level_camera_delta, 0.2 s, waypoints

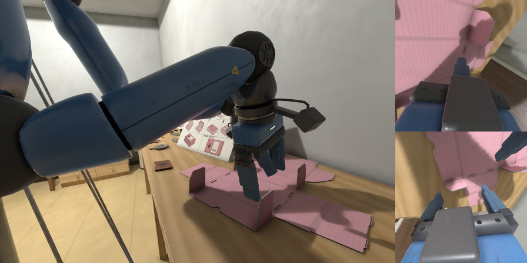R 123 159 326, 18 97 16, 73 -24 64, 94. L 186 204 455, 38 82 -42, 55 -57 -61, 0. Base. Camera 264, -1 18 98, 100 7 0

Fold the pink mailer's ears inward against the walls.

R500500500500500500500 L499500500500500500501 B500500500
